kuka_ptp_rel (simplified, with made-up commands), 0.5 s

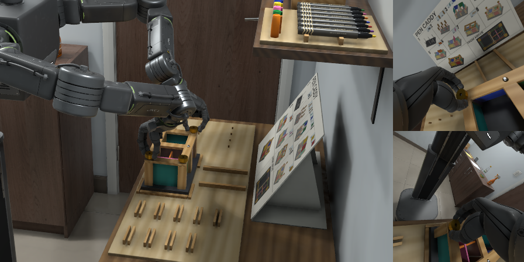R joints 91 33 -110 89 131 -70 -97, 442 -87 120, 0 0 -100, -76 65 0, 22, tips 12 21 105, 20 56 105, 5 56 105, -8 34 55, -18 33 50. L joints 94 30 -113 108 48 -74 106, 535 92 120, 0 -1 -100, -97 -25 0, 22, tips 12 -21 105, 20 -56 105, 6 -56 105, -8 -34 55, -18 -33 50. Torso joints 789. Base. Camera 726 -1442 868, -11 89 -44, 99 14 4

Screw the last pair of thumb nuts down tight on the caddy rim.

R: PTP_REL {A1 12.87, A2 9.20, A3 -17.50, A4 20.99, A5 -16.43, A6 41.73, A7 58.67}
R: GRIP(3.0)
R: SET_thumb({thumb_x 2.1, thumb_y 14.4, thumb_z -4.9})
R: SET_index({index_x -0.9, index_y -6.7, index_z -2.6})
R: SET_middle({middle_x 0.1, middle_y -5.4, middle_z -3.1})
R: SET_ring({ring_x 0.0, ring_y 0.0, ring_z -3.3})
R: SET_little({little_x 0.6, little_y 0.0, little_z -3.1})
L: PTP_REL {A1 7.27, A2 7.68, A3 -10.37, A4 -3.15, A5 14.30, A6 41.60, A7 -55.55}
L: GRIP(2.9)
L: SET_thumb({thumb_x 1.3, thumb_y -17.3, thumb_z -4.5})
L: SET_index({index_x -1.3, index_y 8.1, index_z -2.3})
L: SET_middle({middle_x -1.0, middle_y 8.2, middle_z -2.0})
L: SET_ring({ring_x 0.1, ring_y 0.1, ring_z -4.0})
L: SET_little({little_x 1.3, little_y 0.0, little_z -3.7})
SET_torso({t1 1.2})
